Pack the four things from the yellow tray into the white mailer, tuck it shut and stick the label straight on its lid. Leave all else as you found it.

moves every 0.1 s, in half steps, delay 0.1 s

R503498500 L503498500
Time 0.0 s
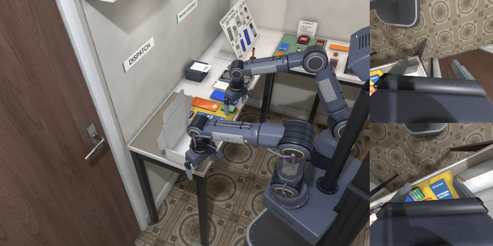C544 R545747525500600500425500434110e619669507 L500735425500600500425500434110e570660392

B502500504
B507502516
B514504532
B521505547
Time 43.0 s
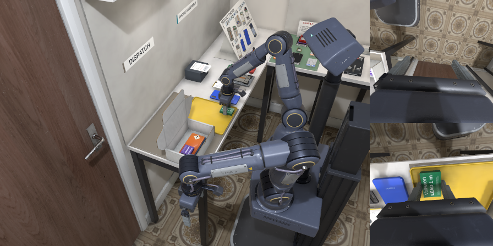C544 R539779557500600500455500411047e589665534 L492735382500600500461500408110e569660382

R500466497
R491460487
R480466472
R463466452
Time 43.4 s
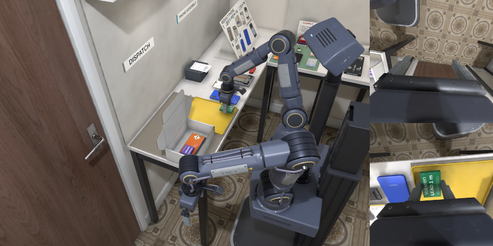C544 R537773555500600500455500411047e593663532 L492735382500600500461500408110e569660382

R451462433
R445462426
R440462424
R438464424
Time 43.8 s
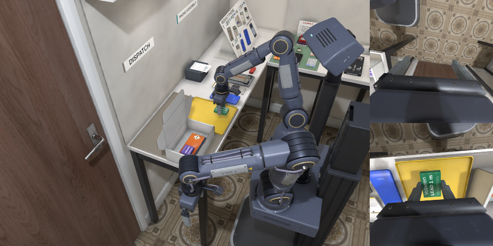C544 R527766541500600500455500411047e589663528 L492735382500600500461500408110e569660382

R439466426500502500500
R436470423
R433474423
R432484424
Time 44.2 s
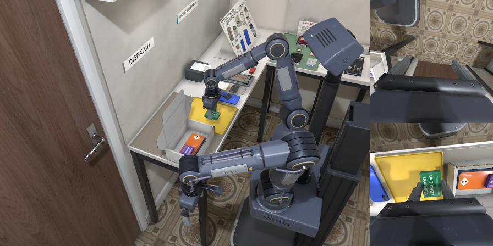C544 R514759526501600500454501411047e581664522 L492735382500600500461500408110e569660382

R432492427
R437502433
R448506442
R462502456
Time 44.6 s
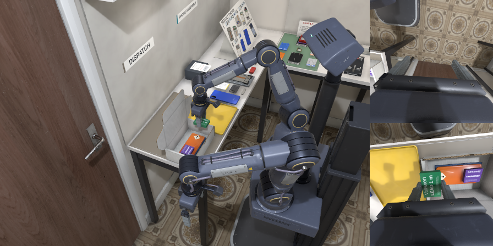C544 R500758511501600500454501411047e569667515 L492735382500600500461500408110e569660382

R476498471
R489496488
hold
R501498501
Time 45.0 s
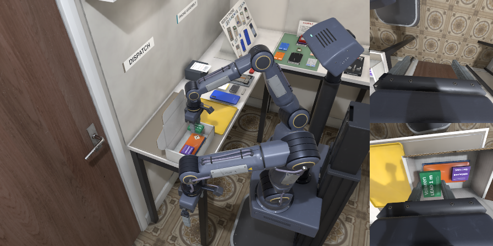C544 R495758506501600500454500411047e566669513 L492735382500600500461500408110e569660382

hold
R503498500
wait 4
R503498503
hold
hold
